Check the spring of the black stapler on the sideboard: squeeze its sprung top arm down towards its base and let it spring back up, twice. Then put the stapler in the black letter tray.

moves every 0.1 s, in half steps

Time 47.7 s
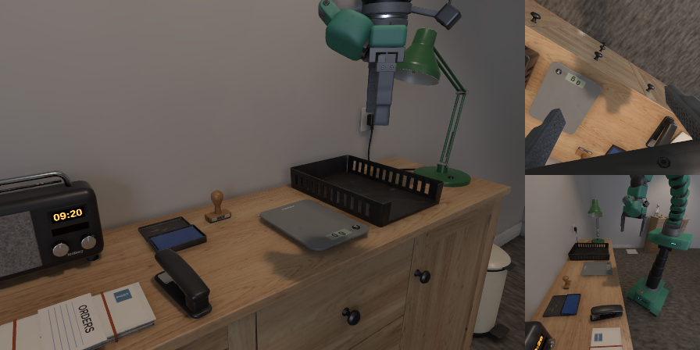C518 R545524391500600500482500402110e599437373

R502498501
R488500498501504504500
R469506493499508510500
R445514487498514516500
R429520485497518520495
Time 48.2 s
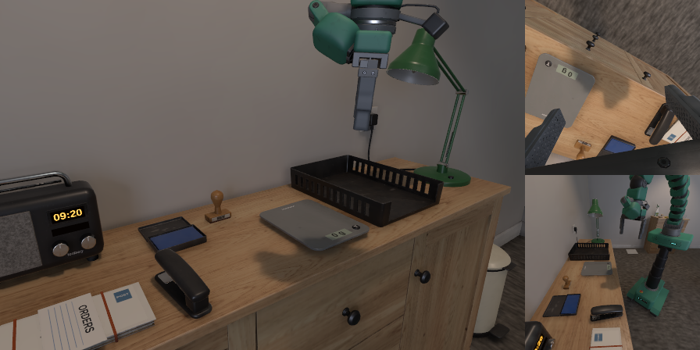C518 R538526390493600500476498403110e597440373

R416524480496522524500
R406528479496524528480
R402530476496526530500
R402528478497526533480
R403530480497526533500
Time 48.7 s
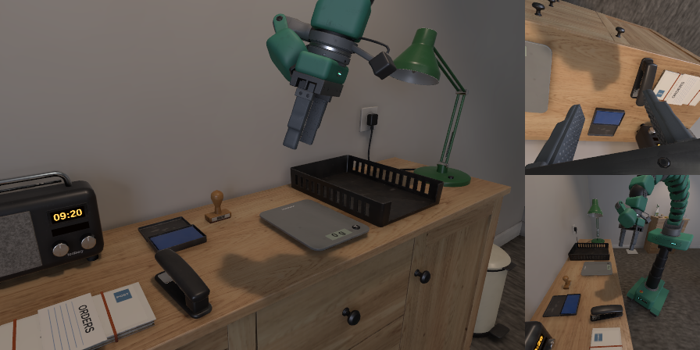C518 R511534384467595501456485411065e588449370

R404532483497526531480
R404536483496526530500
R404536483497526533480
R407542486497526533500
R411546487497526531483
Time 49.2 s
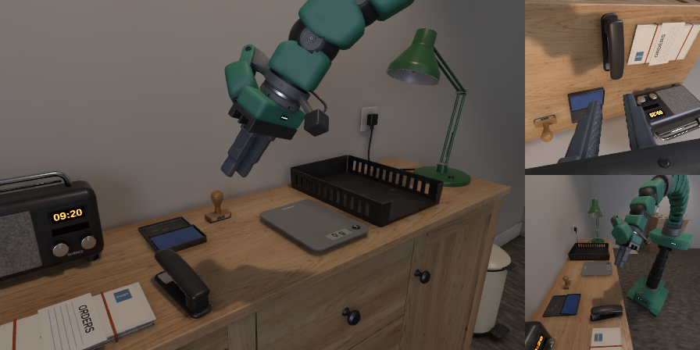C518 R488543381447585507443471423025e578465364

R414550491497526531500
R419556490497526533494
R423560496497526533500
R430566498497524533500
R440566502497524531500
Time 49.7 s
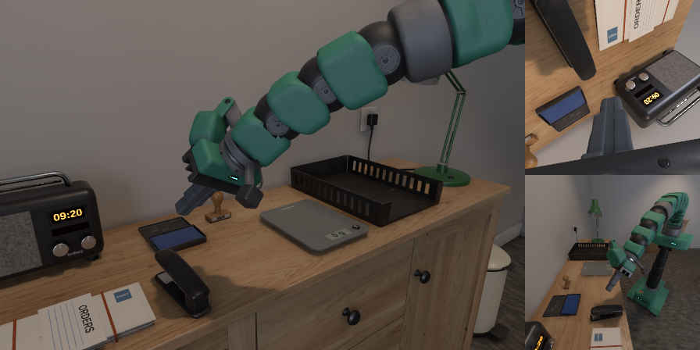C518 R465560380428567520437451440000e567488357

R454568505497522527500
R468554508499516521500
R478544509500510513500
R487526502502506507500
R496510501
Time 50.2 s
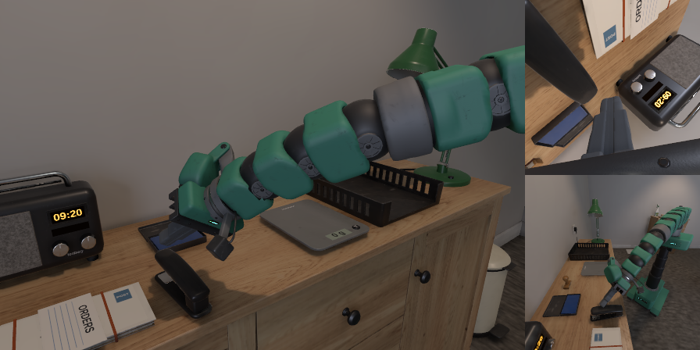C518 R458572381424559527437443447000e563511350

R501500498
hold
hold
hold
R502494501
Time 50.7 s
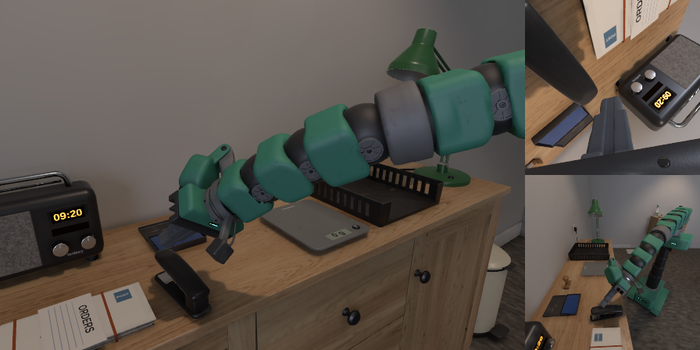C518 R458572381423558527438443447000e563512349

R502492501
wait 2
R502496501
hold
R501498503
R496508516
R492520529
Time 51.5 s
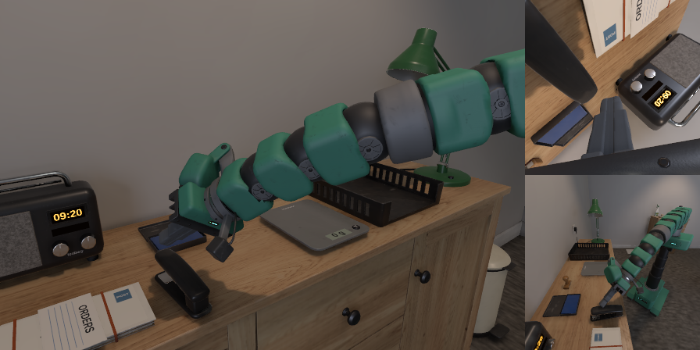C518 R458573382423558527438443447000e563513351

R494528530
R498530518
R499532508
R501536504
R501532503
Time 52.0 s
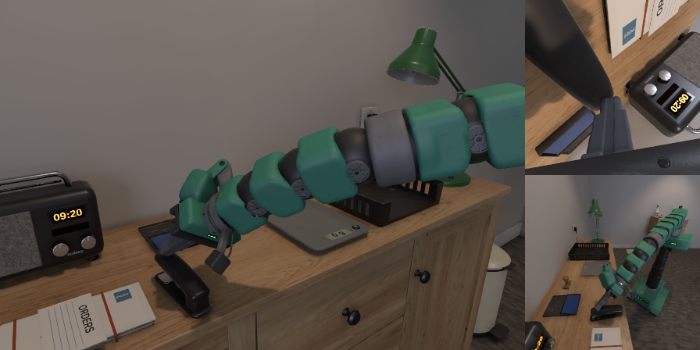C518 R456581387423558527438442447000e562523355

R504536501
R504534499
R504534499
R507530498
hold
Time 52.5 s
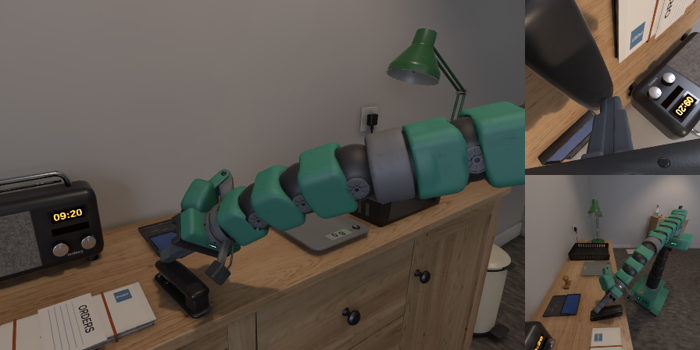C518 R456584387422556528439441446000e563528355

R507524498
hold
R507522498
R507512498
R507498498
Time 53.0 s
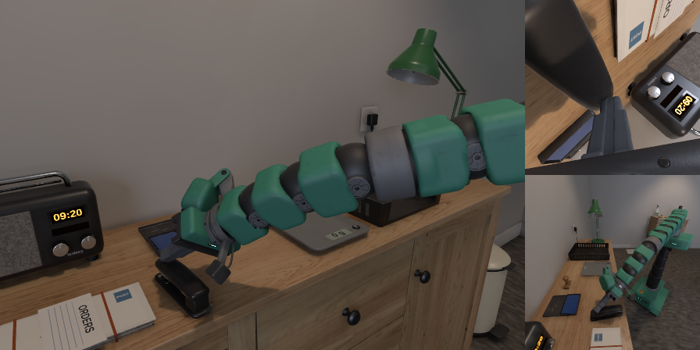C518 R456583387422556528439441446000e563527355

R507482498
R504472499
R504472501
R501478503
R502490501500500500500
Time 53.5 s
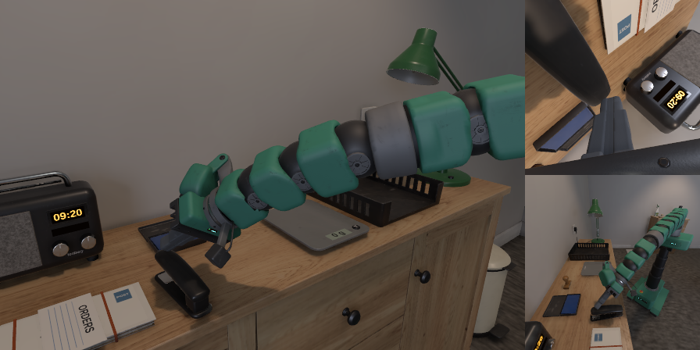C518 R456578387423558527438443447000e562520355

R502502501
R502520501
R501532498
R503534499
R503538499
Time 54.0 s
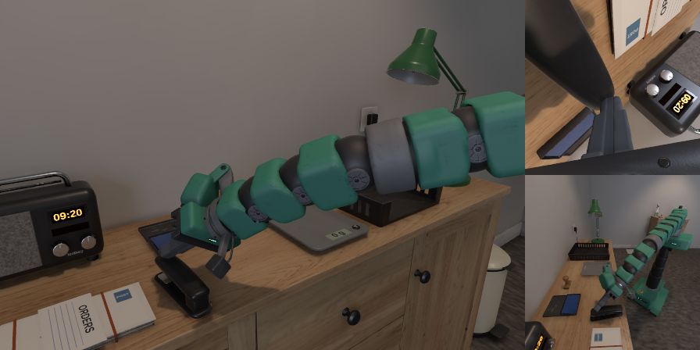C518 R456582387422556528439442447000e562525355

R505538498
R506536496
R506530496
R506526494
R506512494
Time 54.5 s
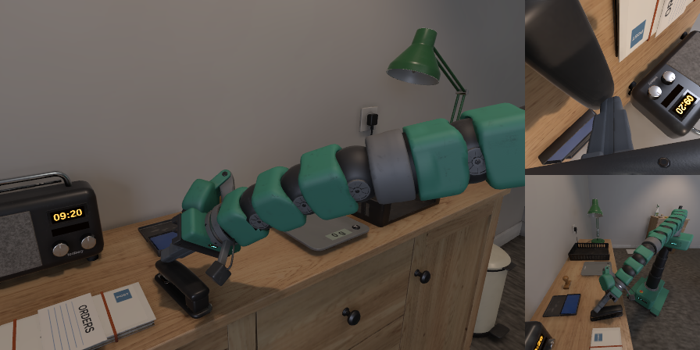C518 R456584388421555528440441446000e563529355

R506498494
R506480494
R506472496500500494540
R510460495505500491540
R518454496510502489540
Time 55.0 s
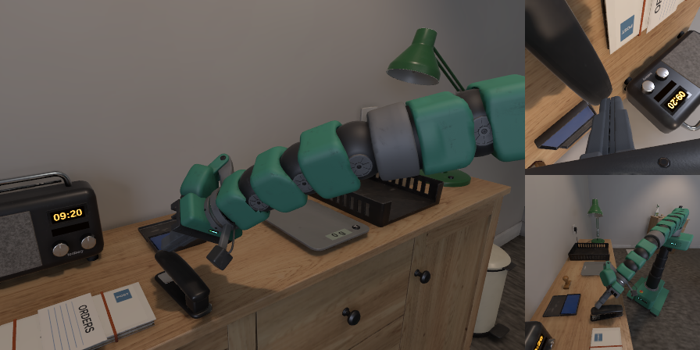C518 R457578387424558528437444446000e563520353

R529464491515502486540
R536486488518504485540
R534498487517504487532
R529498489514502490500
R519496494508502494500
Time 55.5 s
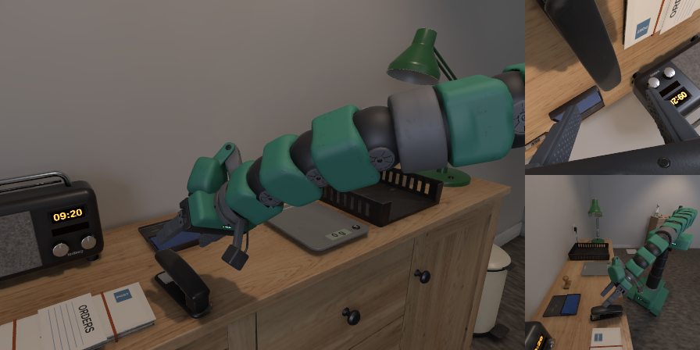C518 R465574384431561538431460440072e565514343

hold
hold
hold
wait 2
R503498499
hold
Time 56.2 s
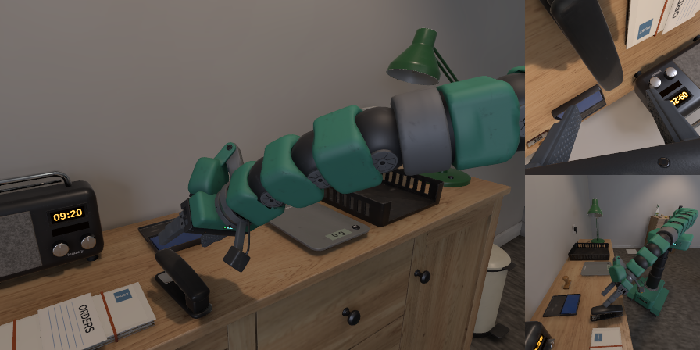C518 R466574384431561539430460440072e566515341

hold
hold
R495510496
R490524492
R488534492501498498500
R488536492
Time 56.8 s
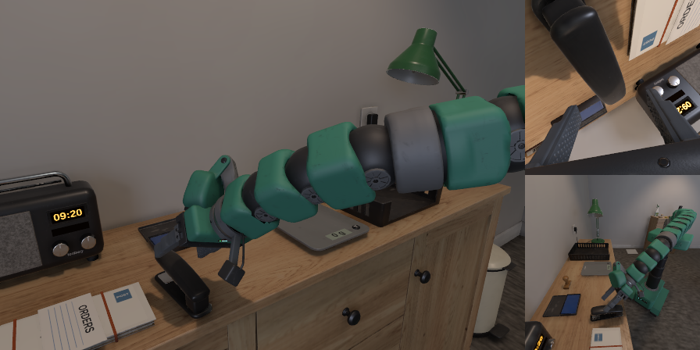C518 R463580383432562539430461440072e564520341

R488536492
R488536487e496546501
R493528491e497532501
R496516494499500502460e499516502
R499506497499500502460e496502505
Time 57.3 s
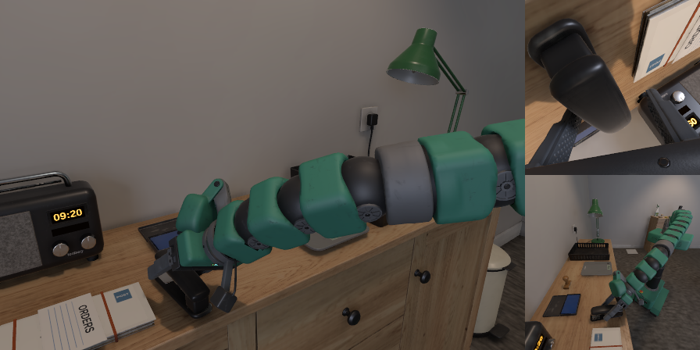C518 R461588380431562539431461440070e563530342

R500500500500500500460
R501498498500498500460
R501498498500500500490
R502498501500500500490
R502498501500500500490
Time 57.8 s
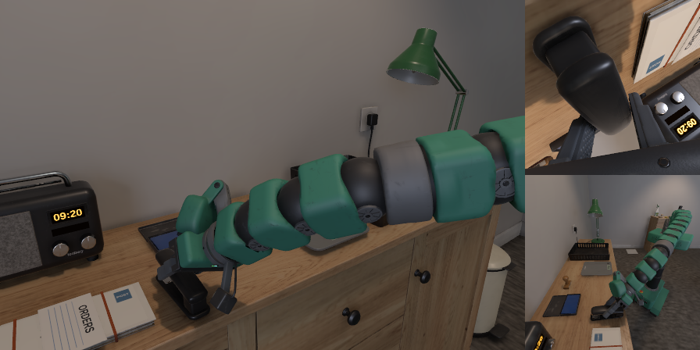C518 R461588380431561539431460439036e563530342

hold
hold
hold
R502480501
R503460503
R509430510500502500500
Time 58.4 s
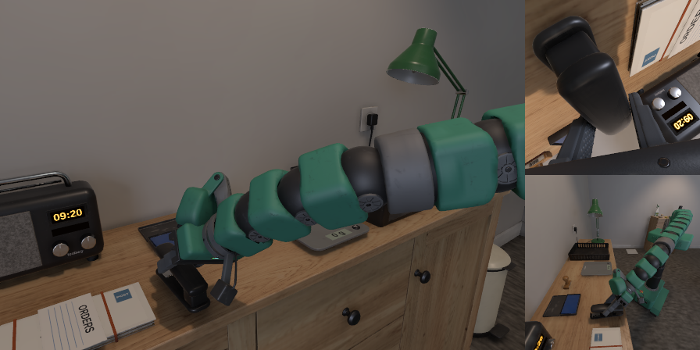C518 R461583381431561539431461439036e563526342

R519416518500504500500
R534416536500508500500
R551424554500512500500
R564446572500514500500
R574470578501514498500
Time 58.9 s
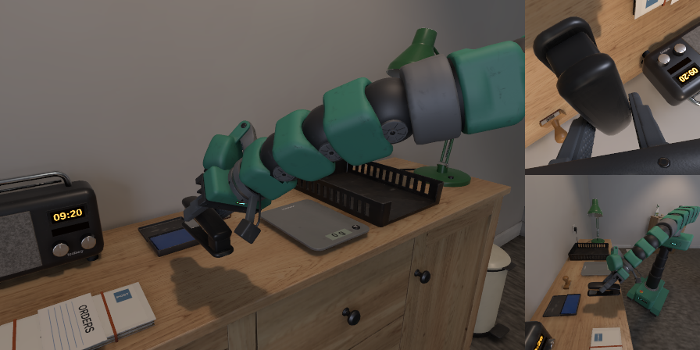C518 R473566394434561544426460446036e568506344

R577486583501514498500
R579494583501514498500
R577500583500514500500
R576498585500514500500
R578494585500514500500
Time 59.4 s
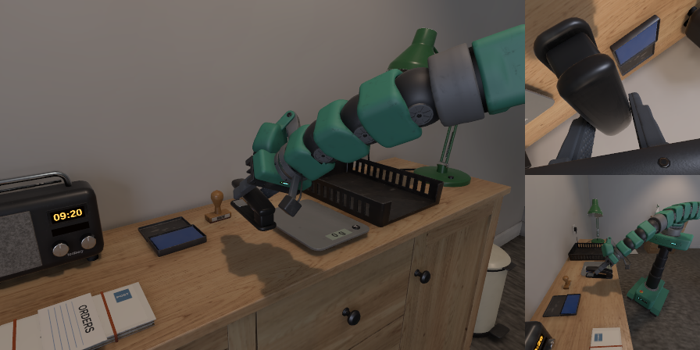C518 R493566415440562551420460455036e579502353

R577494583501512498500e540486544
R566496570503512499500e533480546
R553496559502510501500e525476549
R544496550500508500500e523470555
R549496554498508499500e526468563
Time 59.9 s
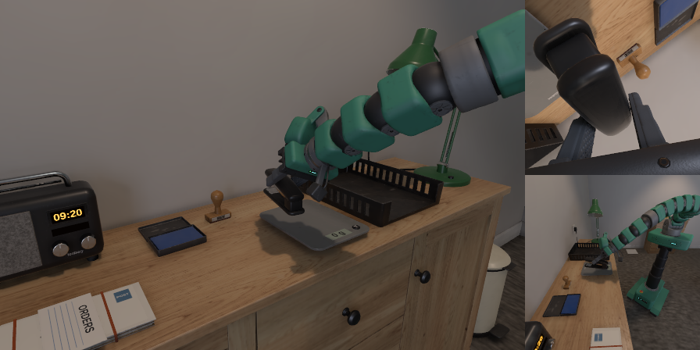C518 R508566432446561557416461462036e588497365

R552494557500508500500e531468568
R558494559500508500500e535472570
R564494572500510500500e541474576
R572494579498512499500e544476578
R576494585500512500500e546482578
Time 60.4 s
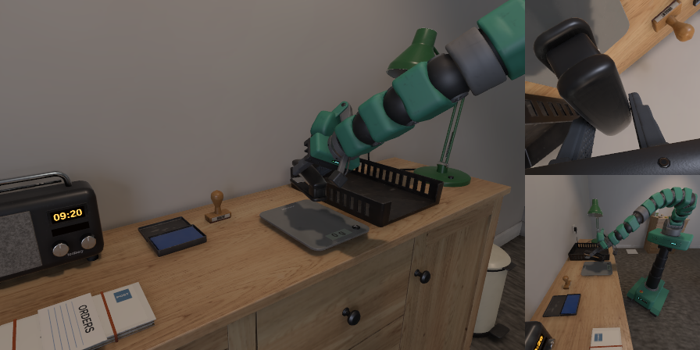C518 R523566448451561562413461469036e598490383

R577496583500512500500e547484576
R578496585500512500500e545486576
R576496585500512500500e545484576
R575496582500512500500e539484574
R575494582500514500500e535482570
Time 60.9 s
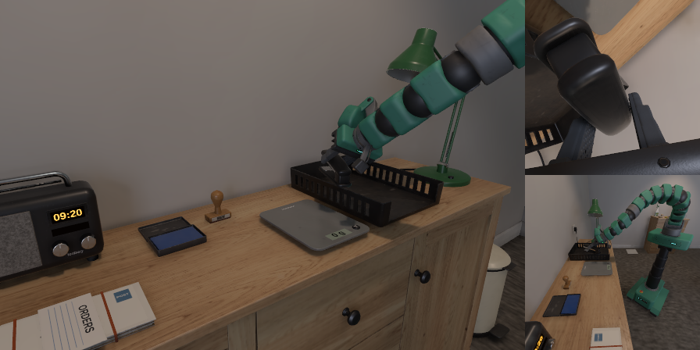C518 R543566470458561567410461479036e610486402

R577496581498514499500e535486563
R579498583498512499500e539494557
R577504583500512500500e537502551
R574514579500512500500e528514546
R560530564500508500500e520532533
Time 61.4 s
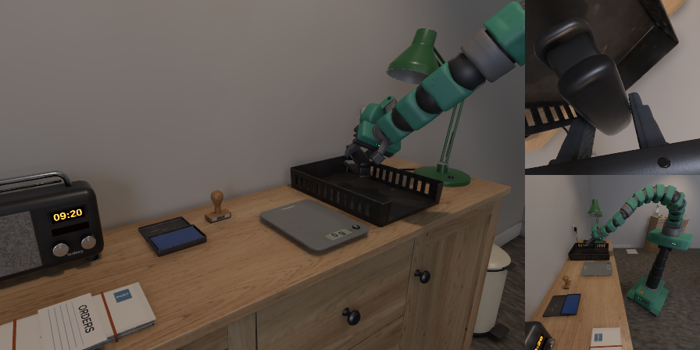C518 R564568494466562571408461491036e619486417

R548542549e514546520
R532546530502502501500e502550507
R516540514e491542501
R504524501e492524497
R501506498
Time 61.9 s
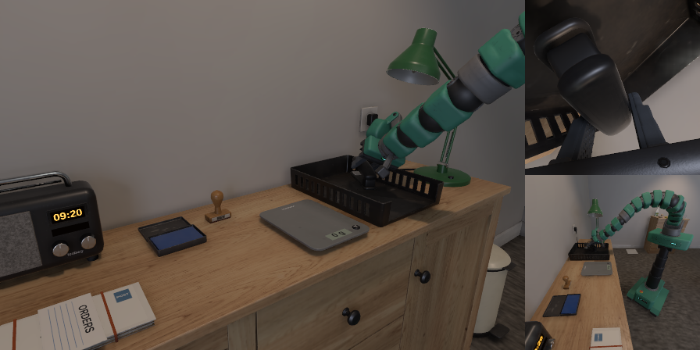C518 R570579499467561572408461492036e620496419

hold
hold
R502510501
R502524501
R502534501
